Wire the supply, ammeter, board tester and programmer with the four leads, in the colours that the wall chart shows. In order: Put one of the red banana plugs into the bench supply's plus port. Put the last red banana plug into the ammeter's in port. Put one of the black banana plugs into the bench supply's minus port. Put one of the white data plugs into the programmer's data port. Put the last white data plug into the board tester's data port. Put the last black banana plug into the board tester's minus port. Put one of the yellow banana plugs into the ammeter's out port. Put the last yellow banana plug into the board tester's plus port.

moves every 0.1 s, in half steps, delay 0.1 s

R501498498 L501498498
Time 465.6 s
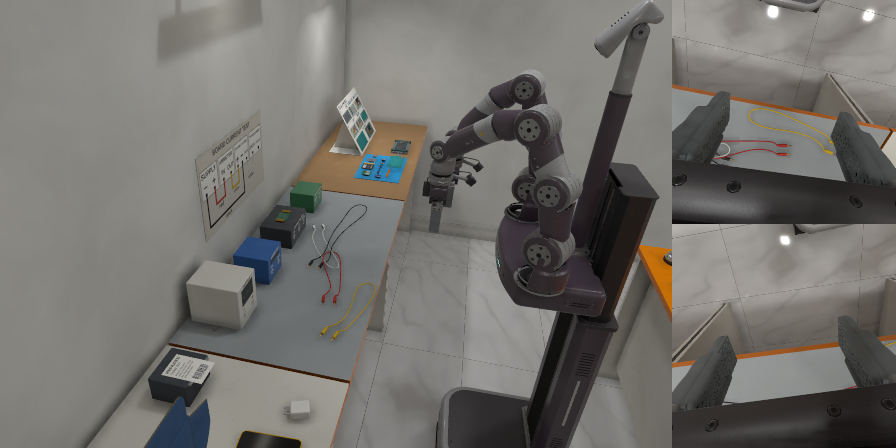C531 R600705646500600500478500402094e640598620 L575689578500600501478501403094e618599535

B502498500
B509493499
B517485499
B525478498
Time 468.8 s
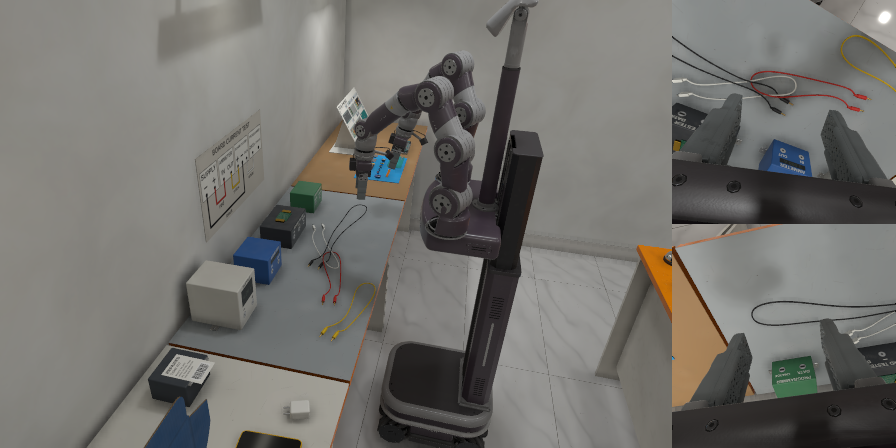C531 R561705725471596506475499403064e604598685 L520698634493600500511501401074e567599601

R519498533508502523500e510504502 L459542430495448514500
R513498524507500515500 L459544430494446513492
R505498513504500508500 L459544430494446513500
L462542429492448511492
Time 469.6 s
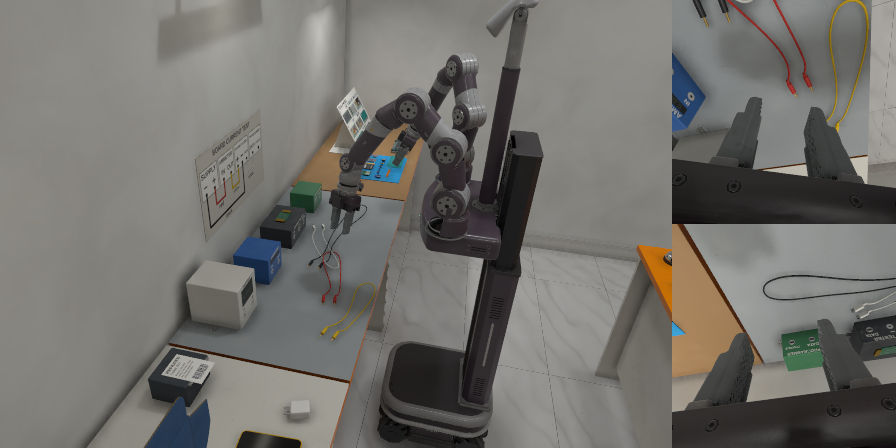C531 R564705731459590511474500403060e606599686 L501719601486597478583500445033e550609600

L464542429488448506500
L466542430488448506494
L471536436488452506500
L476530447489462505497
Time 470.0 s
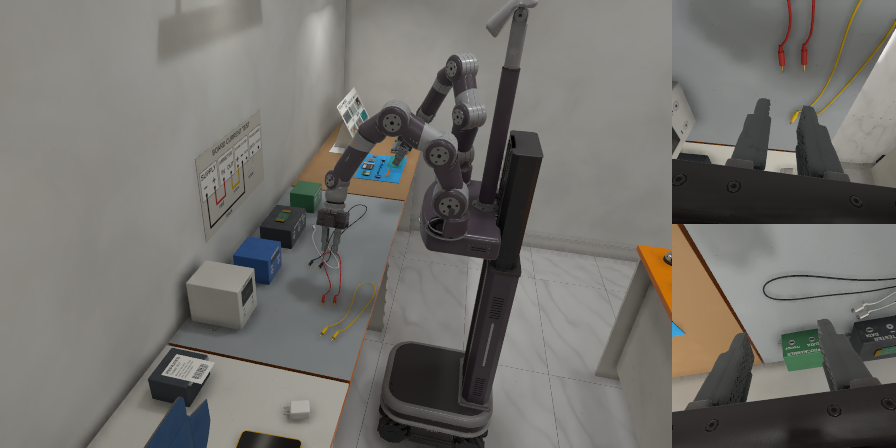C531 R563705731459591511474500403060e606599686 L494727589492594468597500476027e538618598

L483522459492472501500
L489514473494480501500
L495506487496490502500
hold
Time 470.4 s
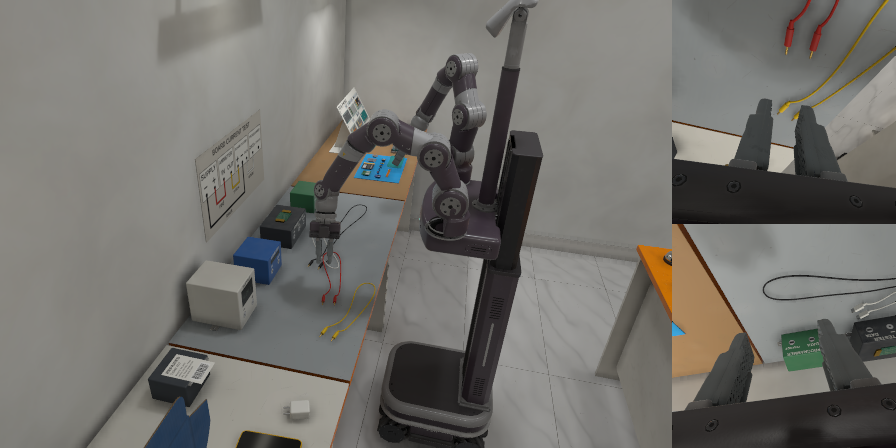C531 R563705731459591511474500403060e606599686 L491731582497593463600500492024e533623596

hold
hold
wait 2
R504498498 L503498500
R504496498
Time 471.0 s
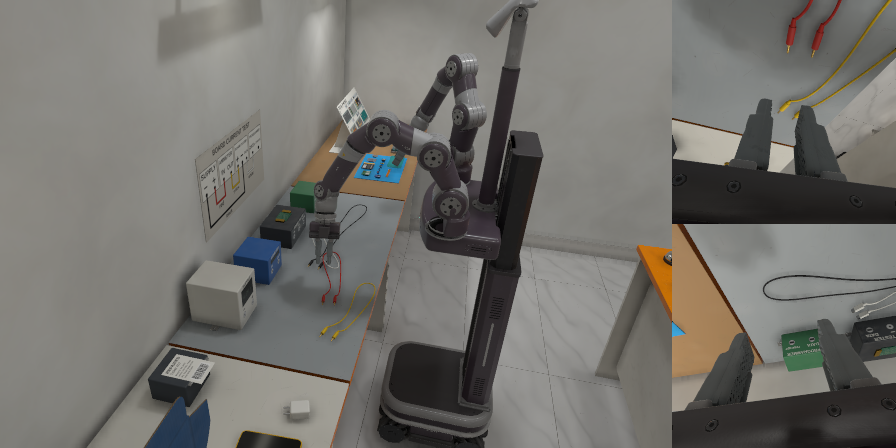C531 R564705731459591511474500403060e606599685 L491731582497593462600500491024e533623596

hold
hold
hold
R500504500 L501502498
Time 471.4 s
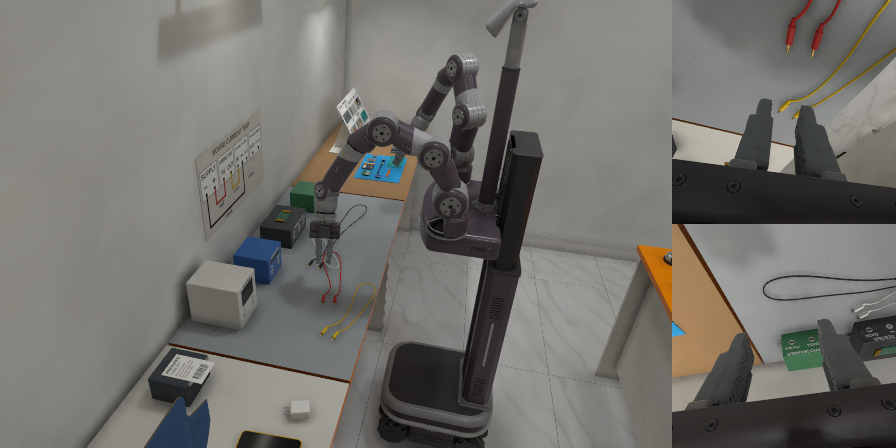C531 R564705731459591511474500403060e606599685 L491731582497593462600500491024e533623596

R501514498e499514502 L501512498e497512500
R503528500e501530498 L503528500e498528499
R503540500e500542500 L503540500e500540500
R501548498e497546505 L500548500e497548500
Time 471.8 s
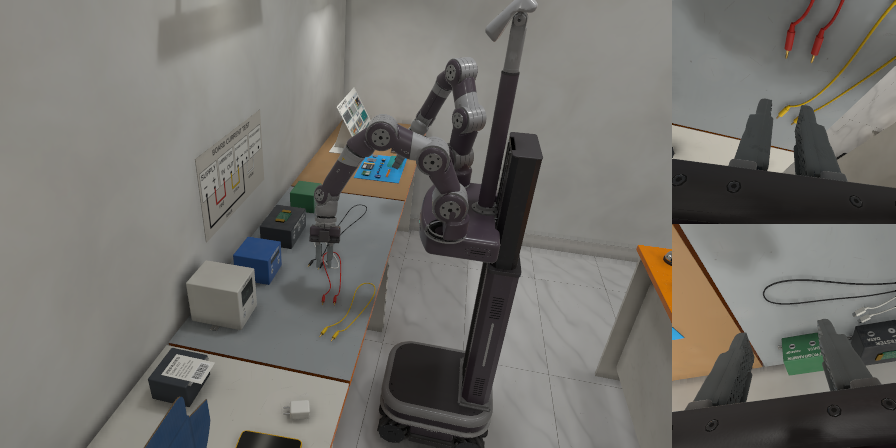C531 R564711731459591511475500403060e606605686 L491737582497593463600500491024e532628596

R501550498e497548505 L500550500e496550499
R503546500e499548502 L503546500e498546499
R503542500e500544500 L503540500e501542498
R501542498e500544500 L501542498e500544500
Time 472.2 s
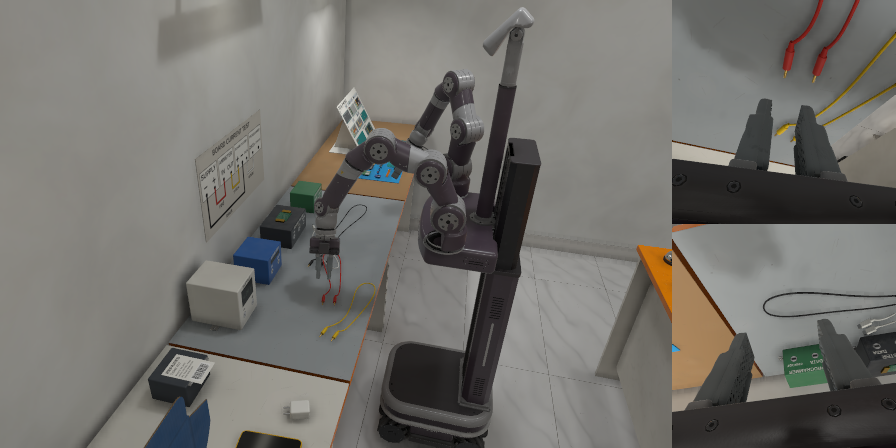C531 R564723731459591511474500403060e606615686 L491749582497593463600500491024e532639596

R501540498e501544498 L501542498e500544500
R503538500e501542498 L501538498e501540498
R503532500e503538495 L503532500e504536498
R500520500e503528492 L503520500e506524499
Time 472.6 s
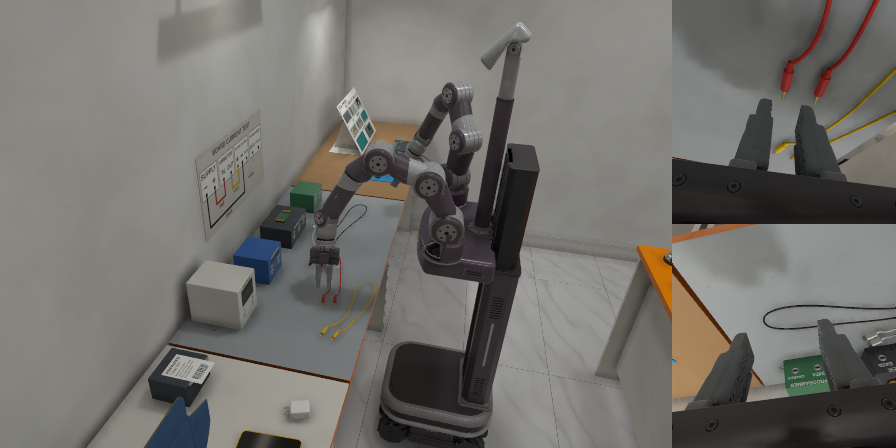C531 R564731731459591511474500403060e606624686 L491757582497593462600500491024e532648596

hold
R503498500
hold
hold
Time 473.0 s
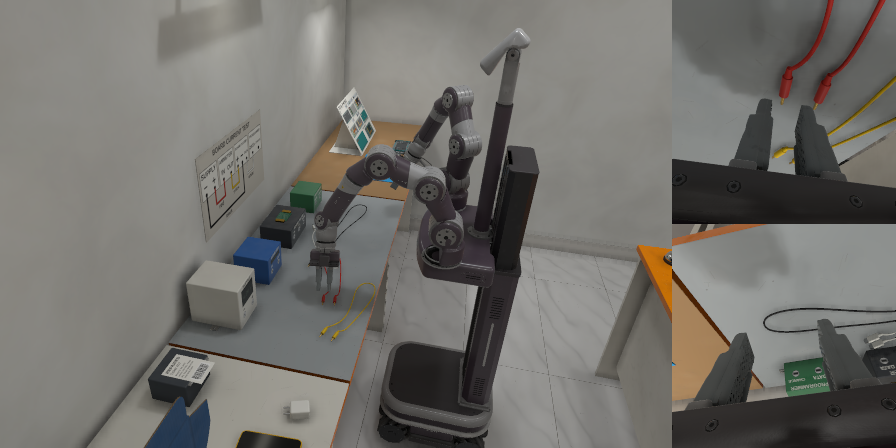C531 R564732731459591511474500403060e606626685 L491758582497593462600500491024e533649596

hold
L500514500500498500500
L500530500
L500536500
L500534500503500500500
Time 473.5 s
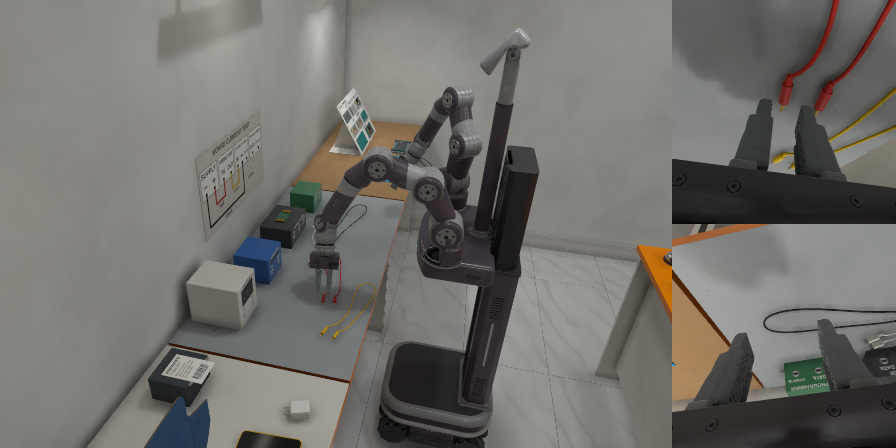C531 R564732731459591511474500403060e606626685 L491762582497593462600500492024e530653597

L502526501
L503518500
L503510500
hold
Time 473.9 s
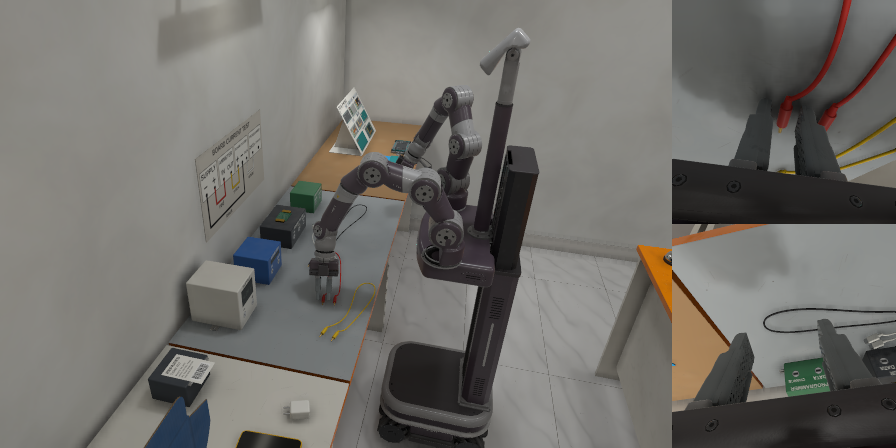C531 R564732731459591511474500403060e606626685 L491767582498593463600500492024e528656597

hold
hold
L501498498
L502494501
hold
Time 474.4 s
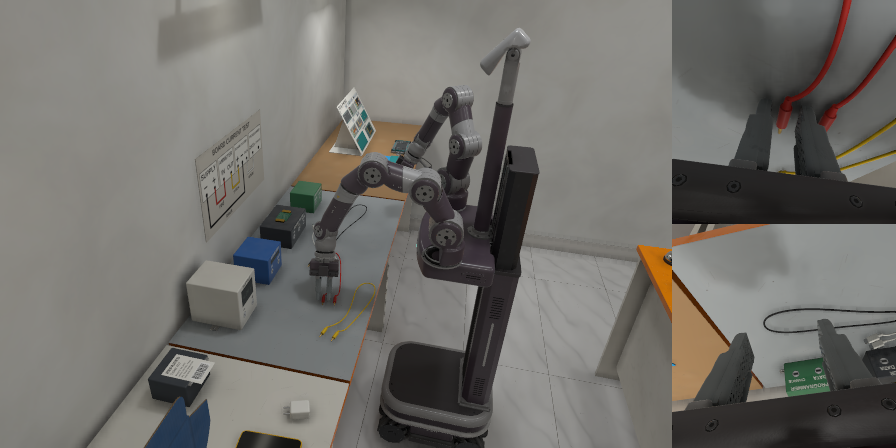C531 R564732731459591511474500403060e606626685 L491767583497593463600500492024e528655597

L500498503
L502500501
L502502501500500500476
hold
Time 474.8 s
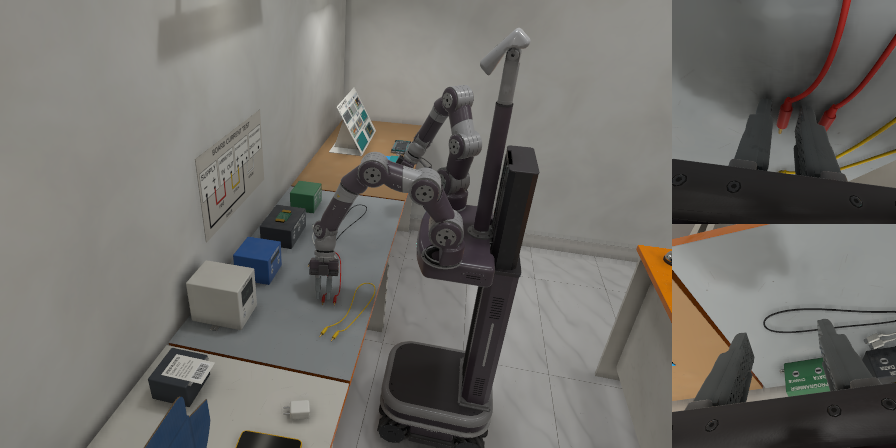C531 R564732731459591511474500403060e606626685 L491767583498593463600500492010e528656597

hold
hold
L503496500
L502480497
L501456498
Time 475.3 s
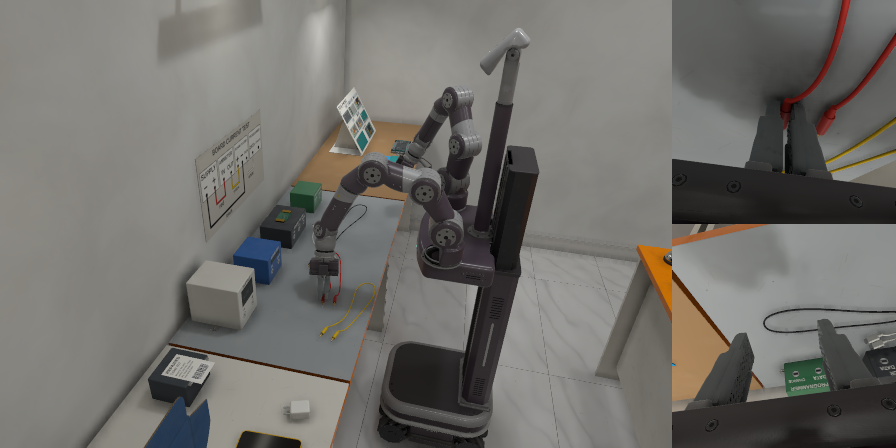C531 R564732731459591511474500403060e606626685 L491765583497593463600500492009e529654597

L500428510500510500500
L502412526500524500500
L503418541501538498500
L501430552504550498500
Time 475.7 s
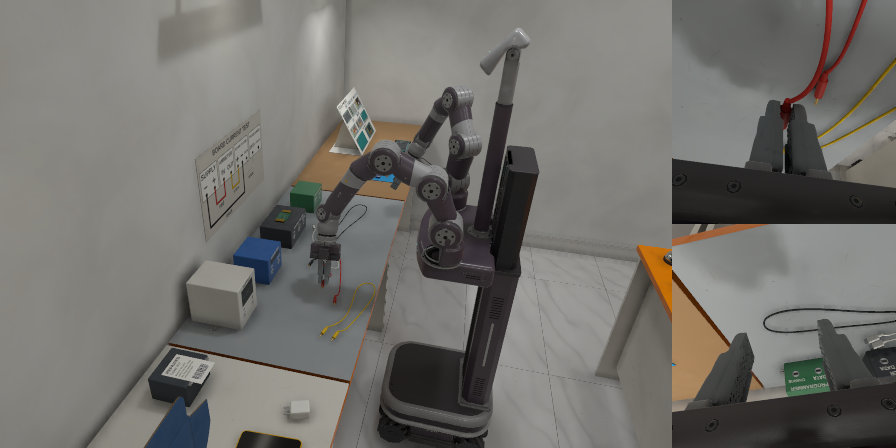C531 R564732731459591511474500403060e606626685 L491747590489593466595500470009e539643598

L503442556504554498500
L502448557504556498500
L503450558504556498500
L503450558504554498500
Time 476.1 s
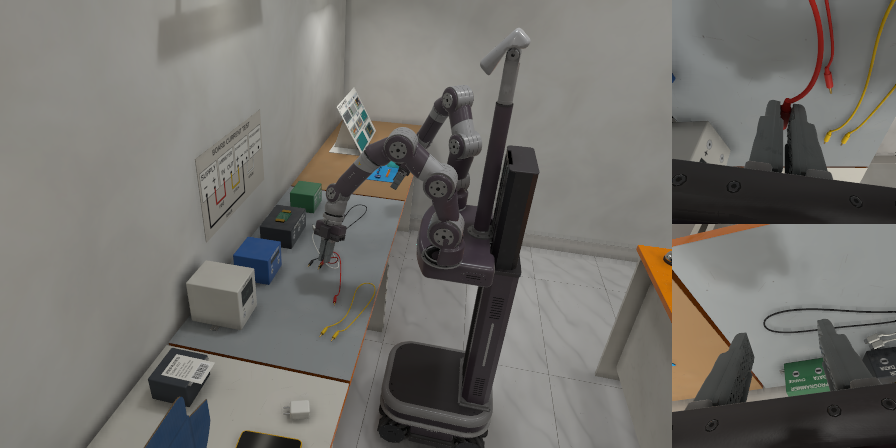C531 R564732731459591511474500403060e606626685 L491735603477594475575500433009e550635599

L502448560502556497500
L503448563502556497500
L505444567501556498500
L504442571499556502500
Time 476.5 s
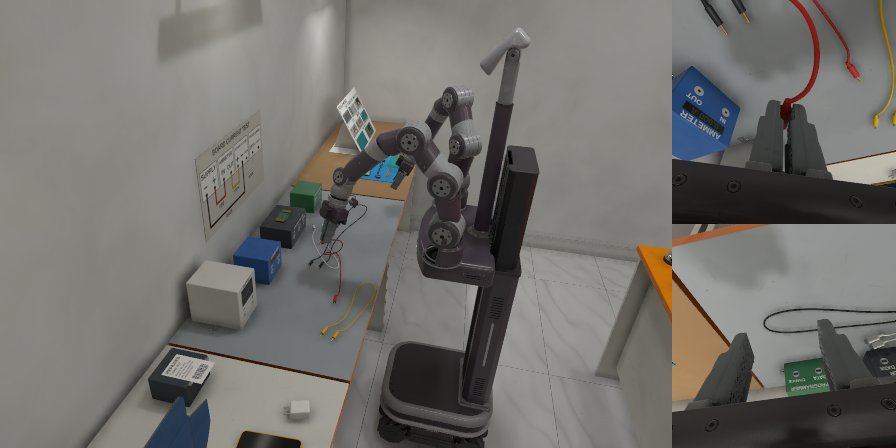C531 R564732731459591511474500403060e606626685 L492724617470594487540500408009e558630600

L505440574499556504500
L504438578501556506500
L502434584501554508500
L503432590500552510500
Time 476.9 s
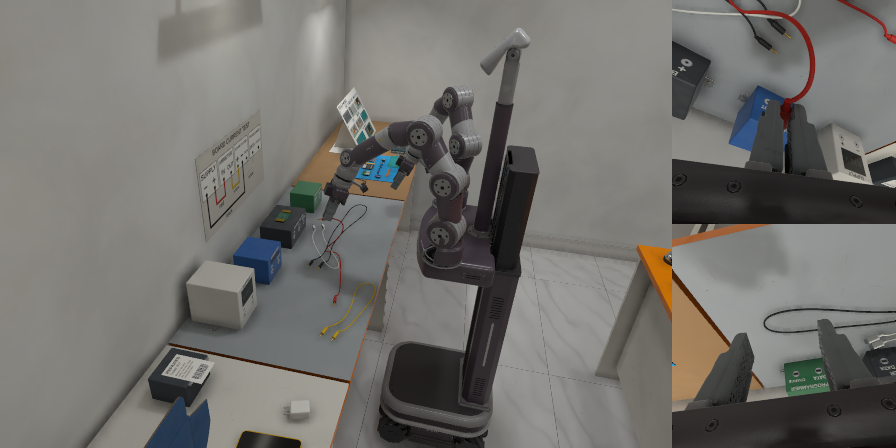C531 R564732731459591511474500403060e606626685 L493712632463593499505501400009e565626600

L505432591500550514500
L504432593503546517500
L502432592507544517500
L503432590507542517500
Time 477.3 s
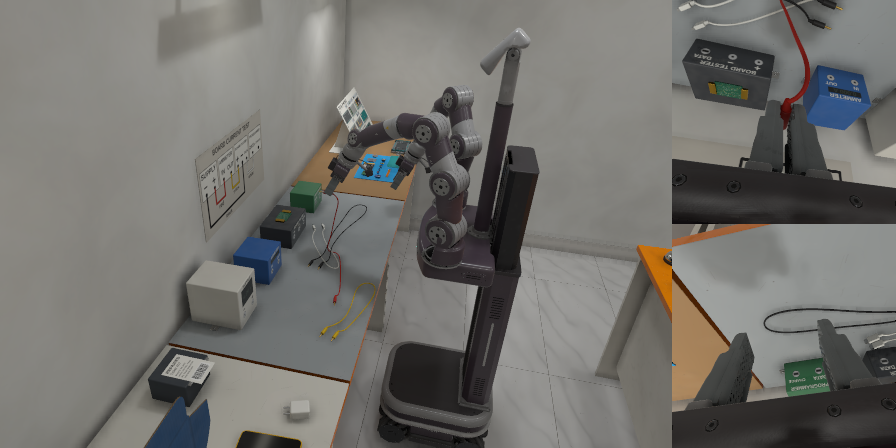C531 R564732731459591511474500403060e606626685 L494695655453587517466500406009e569625601

L507428585507540517500
L507424581509538518500
L509420572512532518500
L510414566515528517500
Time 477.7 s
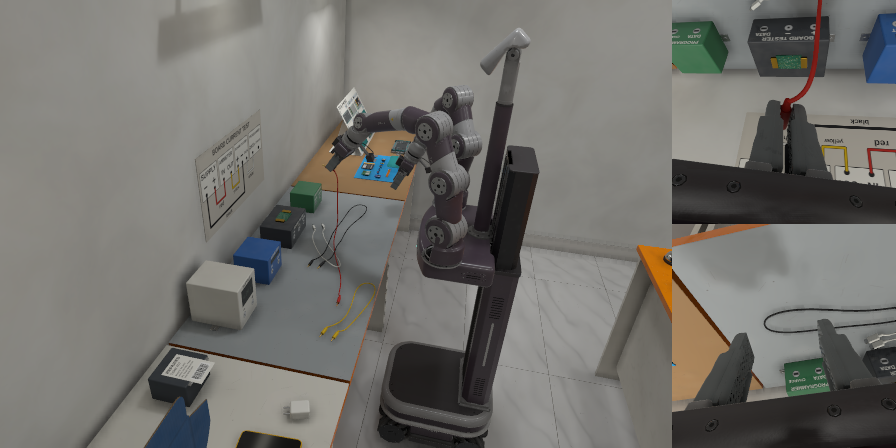C531 R564732731459591511474500403060e606626685 L496678672449578535443500418009e571624602

L510410556515524517500
L511410547515520517500
L513408538516514519500
L514406529516510519500
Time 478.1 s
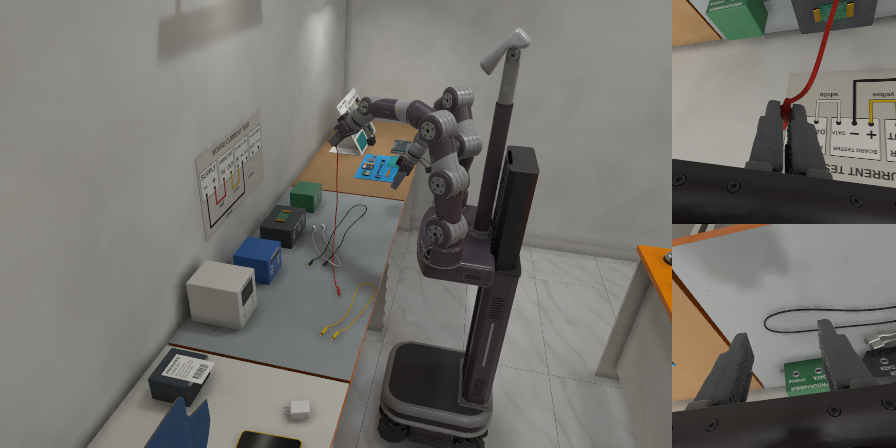C531 R564732731459591511474500403060e606626685 L499658682445566551433500426009e574623601

L516406523517510517500
L518406523516510516500
L522408520516508516500
L526408518517508517500
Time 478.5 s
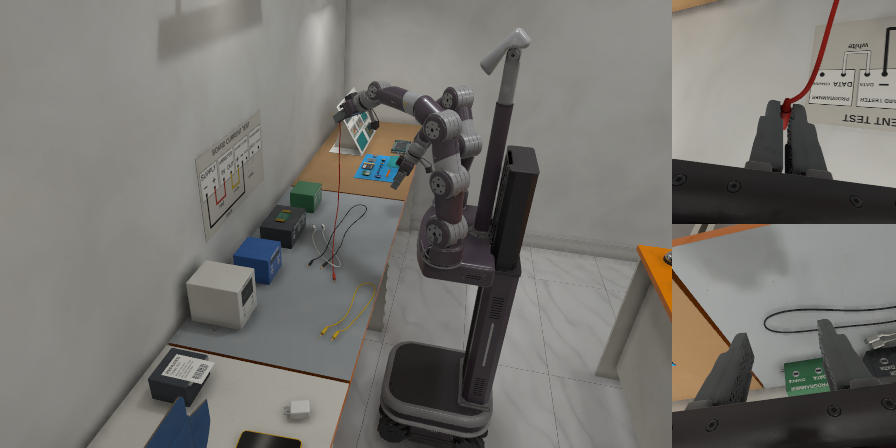C531 R564732731459591511474500403060e606626685 L502640687442554560428500430009e577622598

L531410515516510516500
L535412512517512514500
L541412511517514514500
L545414509517514514500
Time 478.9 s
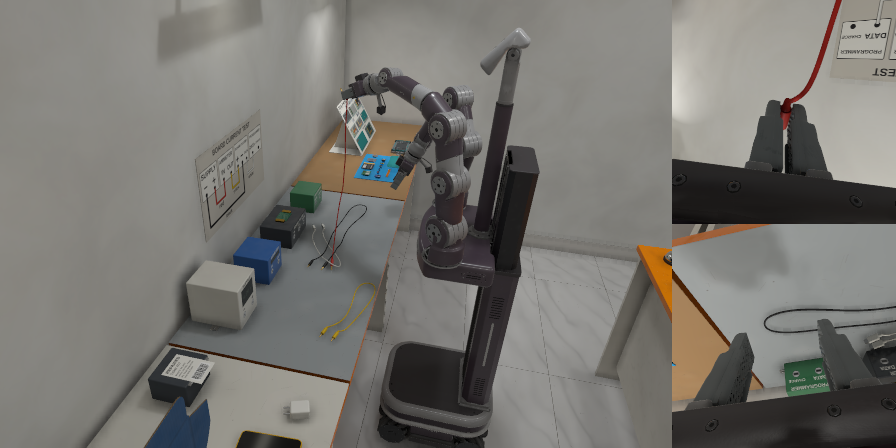C531 R564732731459591511474500403060e606626685 L512618690442537573422500438009e580621595

L546414508518514513500
L549416507516514511500
L547422506516514511500
L541432504515512510500
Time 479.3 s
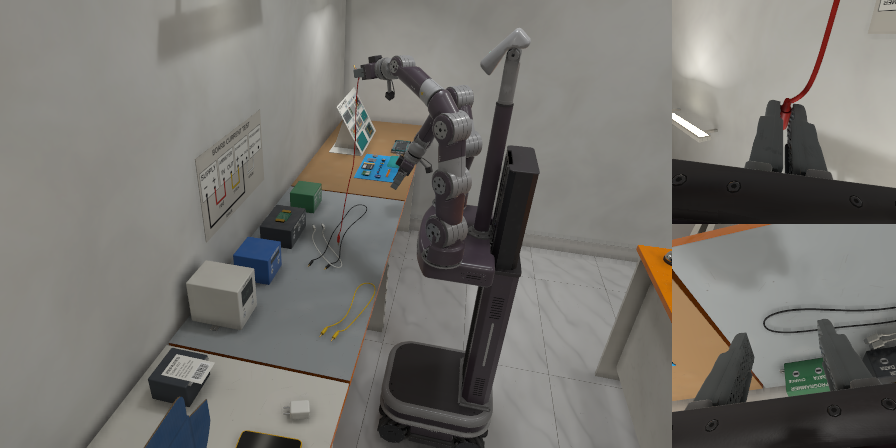C531 R564732731459591511474500403060e606626685 L521602692447525581416500445009e582620593

L533446501511510508500
L522462500509506504500
L510480500
hold
